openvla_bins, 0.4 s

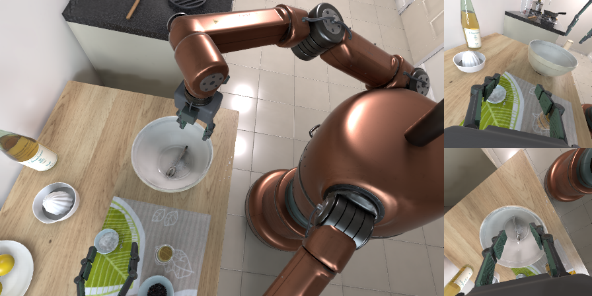R -80 -57 628, -17 33 93, 88 47 -1, 63. L -283 272 560, -13 -64 76, 99 -4 14, 91. Camera 782, 11 -37 -92

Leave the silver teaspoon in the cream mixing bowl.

148 117 111 128 128 128 153 128 128 128 128 128 128 169
